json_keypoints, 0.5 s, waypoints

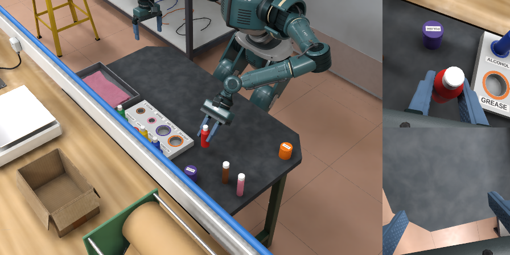R 411 -235 165, 8 9 -99, 100 0 8, 110. L 602 348 98, 69 8 -72, 12 -99 1, 31. Base. Camera 1327 1142 1212, -45 -54 -71, -76 65 -1
{"right": {"points": [401.2, -245.5, 283.8, 346.1, -235.1, 159.4, 475.7, -234.7, 169.9]}, "left": {"points": [518.4, 338.7, 184.1, 604.8, 323.2, 98.4, 598.5, 373.5, 97.9]}, "base": [0.0, 0.0, 0.000]}

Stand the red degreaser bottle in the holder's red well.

{"right": {"points": [401.2, -245.5, 283.9, 346.1, -235.1, 159.5, 475.6, -234.8, 170.0]}, "left": {"points": [584.2, 159.0, 185.7, 667.0, 131.4, 99.9, 668.5, 179.7, 99.3]}, "base": [0.0, -0.3, 0.000]}
